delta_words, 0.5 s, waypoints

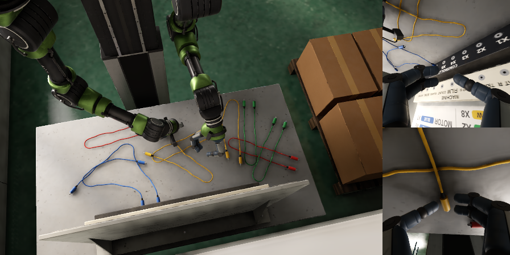R -103 1298 506, -10 97 20, -90 0 -43, 25, tips 0 -22 129, 12 21 130, -12 20 130. L 48 1092 339, -29 85 -44, 83 0 -56, 24, tips 0 21 129, 12 -20 131, -12 -20 131. Base. Camera 2153, 0 93 38, 100 0 0

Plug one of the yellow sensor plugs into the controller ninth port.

R up 41 open 1t500500499i500500500m500500500 L right 0 open 1t500500500i500500500m500500500
